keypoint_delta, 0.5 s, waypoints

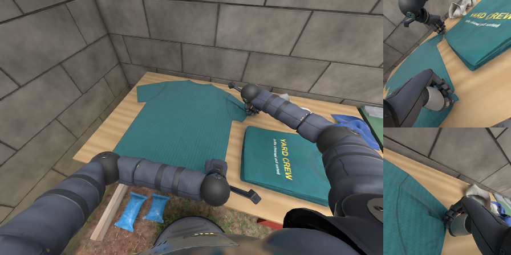R 302 572 555, 0 100 0, 73 0 68, 0, tips 15 48 120, 19 56 125, 4 54 125, -12 50 122, -28 52 110. L 101 572 197, 0 100 0, -28 0 -96, 7, tips 14 -32 125, 21 -53 126, 4 -57 126, -12 -53 122, -28 -51 110. Base. Head -10 52. Camera 1389, 0 79 62, 100 0 0

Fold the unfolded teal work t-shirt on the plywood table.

R500502500501501500501501500t504519490i500483492m501492496r500500500l500500500 L501502503502500506498500492t502479494i500509497m501509498r500505500l500502500 B500500500
